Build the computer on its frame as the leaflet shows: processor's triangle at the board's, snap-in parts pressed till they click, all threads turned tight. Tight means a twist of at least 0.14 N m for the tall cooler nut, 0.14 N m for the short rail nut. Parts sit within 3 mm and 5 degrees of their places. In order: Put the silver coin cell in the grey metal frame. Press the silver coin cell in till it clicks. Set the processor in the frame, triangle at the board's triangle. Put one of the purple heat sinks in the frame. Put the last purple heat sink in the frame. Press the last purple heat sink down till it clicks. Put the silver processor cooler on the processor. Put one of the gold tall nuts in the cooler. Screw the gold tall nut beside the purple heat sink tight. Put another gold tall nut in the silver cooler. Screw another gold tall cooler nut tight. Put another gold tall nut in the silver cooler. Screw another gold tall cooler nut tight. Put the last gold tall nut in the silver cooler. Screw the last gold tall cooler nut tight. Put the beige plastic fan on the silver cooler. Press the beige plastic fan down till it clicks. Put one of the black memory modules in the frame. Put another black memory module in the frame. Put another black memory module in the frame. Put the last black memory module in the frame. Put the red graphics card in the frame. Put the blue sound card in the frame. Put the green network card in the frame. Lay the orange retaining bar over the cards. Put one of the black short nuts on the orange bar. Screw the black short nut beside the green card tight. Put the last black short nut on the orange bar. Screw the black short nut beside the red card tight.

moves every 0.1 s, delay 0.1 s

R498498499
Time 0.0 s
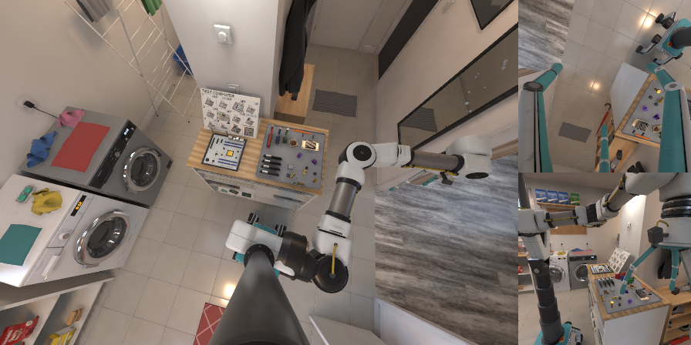C568 R679702323500600500407500538175t500404700i583548700m417548700e585639320

B500504504
B500514514
B500529528
B500542541
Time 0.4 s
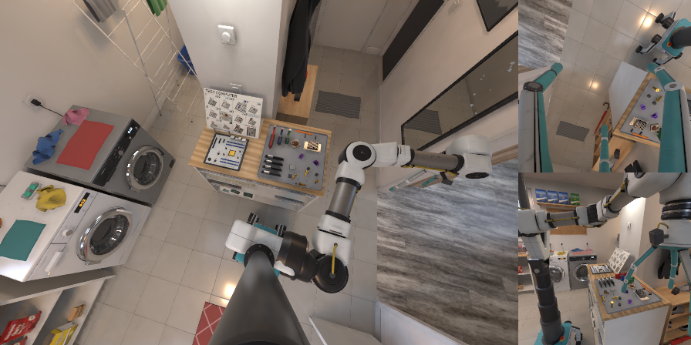C568 R676703324499600500407499538175t500404700i583548700m417548700e583639321

B500553551
B499560558
B499562561
B499560561
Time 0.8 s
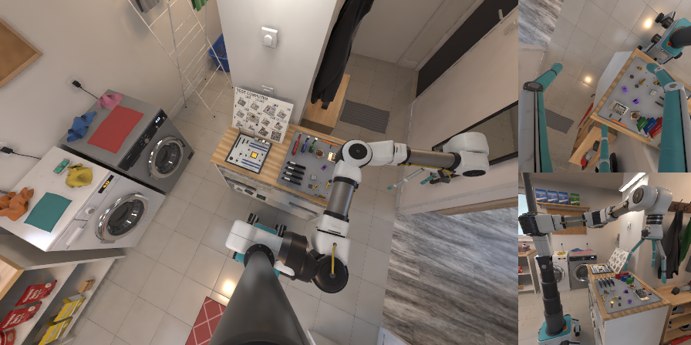C568 R674701324500600500407500538175t500404700i583548700m417548700e583638319

B499554556
B499546548
B499536538
B500524525
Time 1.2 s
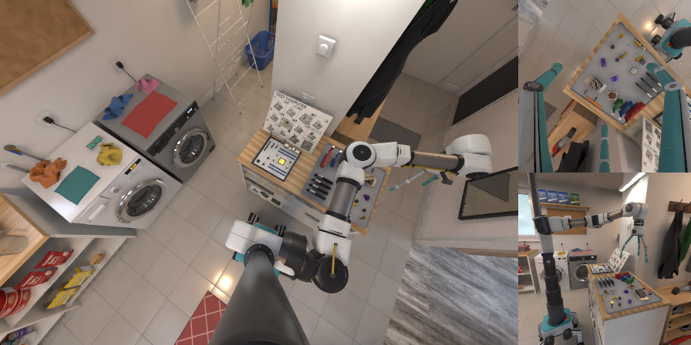C568 R680701322500600499407501538175t500404700i583548700m417548700e591639316

R505502496
hold
hold
hold
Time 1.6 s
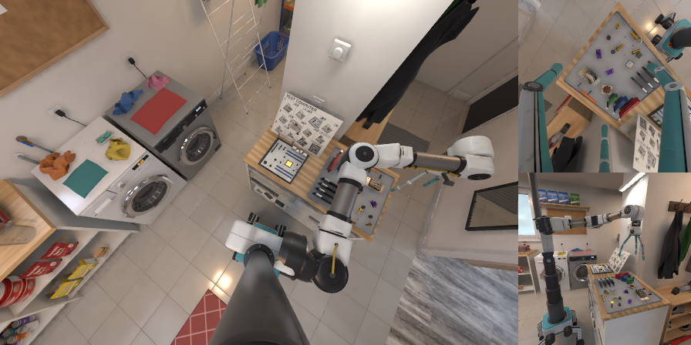C568 R682701321500600500407500538175t500404700i583548700m417548700e591639318

hold
hold
hold
hold
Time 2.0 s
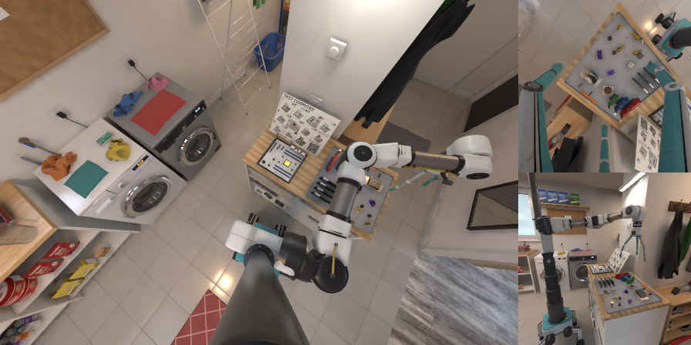C568 R678702323500600500407500538175t500404700i583548700m417548700e585639320

hold
hold
hold
R498501499 B500500500
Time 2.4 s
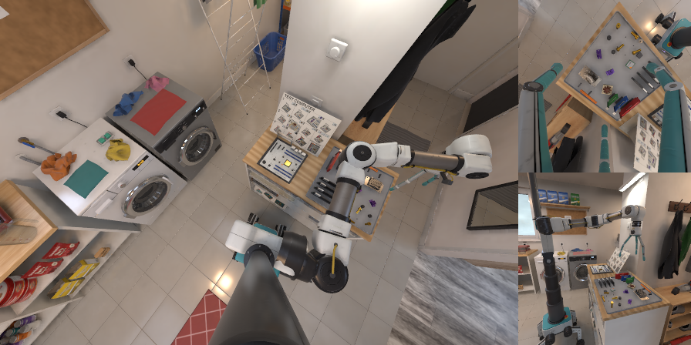C568 R679702323500600500407500538175t500404700i583548700m417548700e586639320

R498506499e505509498
R497514500e505519499
R498523500e505527499
R498525500e505528499
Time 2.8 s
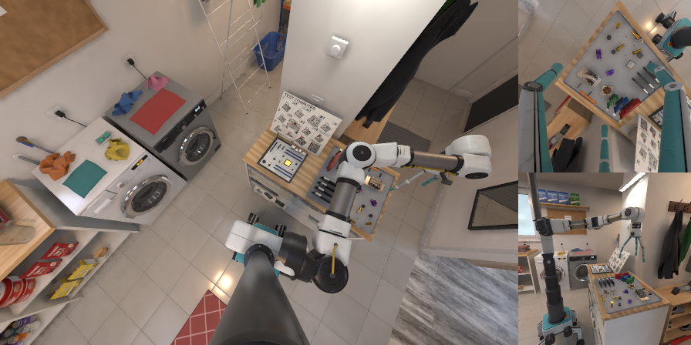C568 R678702323500600500407500538175t500404700i583548700m417548700e585638320

R498527499e505529499
R498525499e505528499
R498522499e505526499
R499518499e505522498
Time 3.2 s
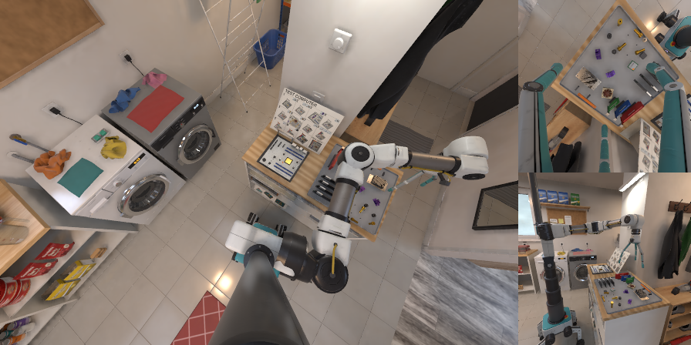C568 R678704322500600500407500538175t500404700i583548700m417548700e585640320

R499520499e505524498
R498523499e506528499
R498523499e506530499
R498516499e506525499
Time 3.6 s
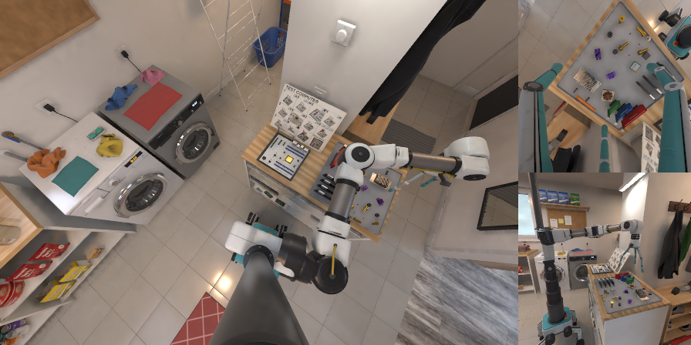C568 R678703322500600500407500538175t500404700i583548700m417548700e585639319

R498507499e505515499
hold
hold
hold
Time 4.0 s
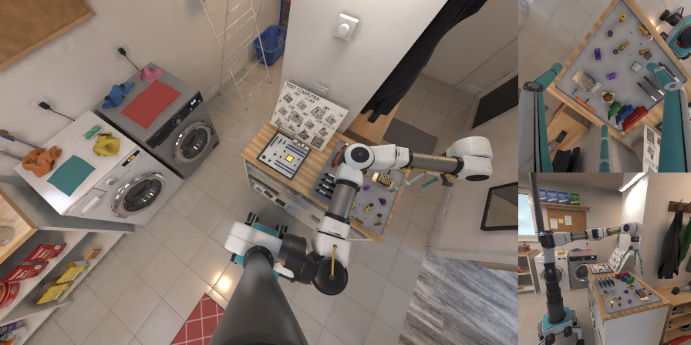C568 R678702321500600500407500538175t500404700i583548700m417548700e585641319

hold
hold
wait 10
R499499497499501499500
R501501493496502498500e504502499
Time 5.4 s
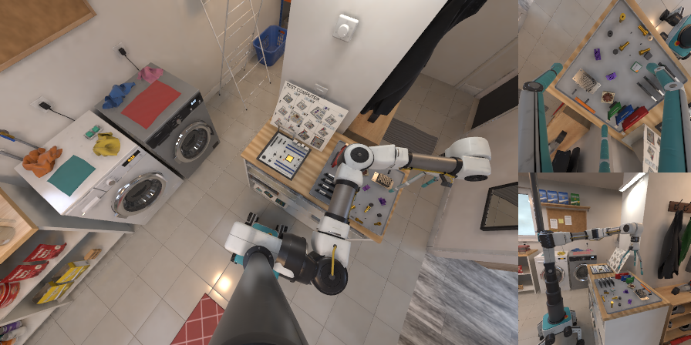C568 R678702321500600500407500538175t500404700i583548700m417548700e585641319

R504503486491504496500e503499499
R507504478487505494500e503498499
R511504470482507491500e500499500
R515500463478507488500e499501501
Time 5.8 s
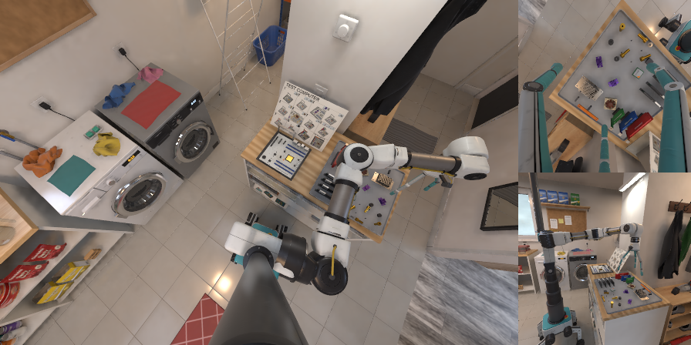C568 R680703316503600491409507541175t500404700i583548700m417548700e584640319

R518494458474507485500e496499501
R521488454472506481500e496502503
R526478454470505478500e496500502
R531467457469502474500e493499502
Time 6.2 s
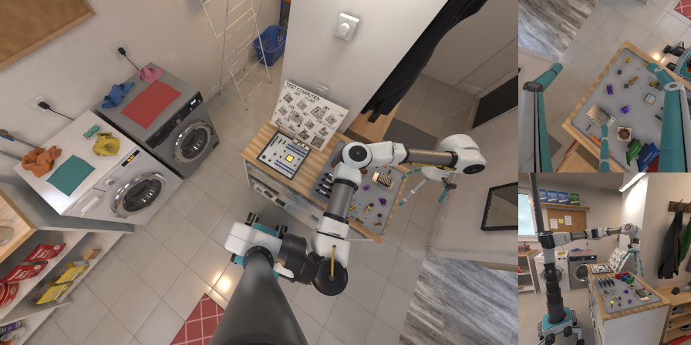C568 R687701300517591463416533543175t500404700i583548700m417548700e581639320

R534458464468498472500e493501502
R537448474469493470500e492502503
R538440487471488470500e492500503
R537437501473484471500e493501503
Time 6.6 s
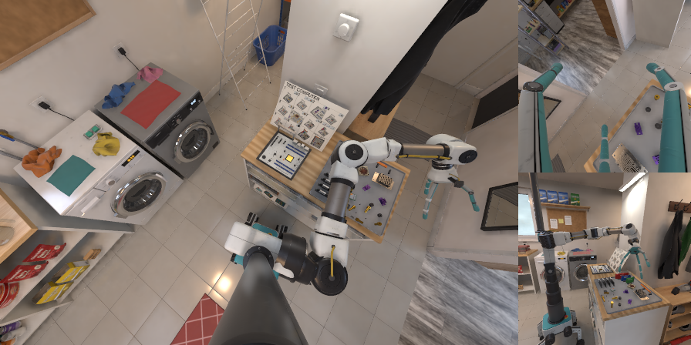C568 R700687285541562434432570523175t500404700i583548700m417548700e578638321

R535436515475481473500e492502502
R531439528477478476500e492502502
R527444538480476479500e493501502
R521452543483476482500e493503502
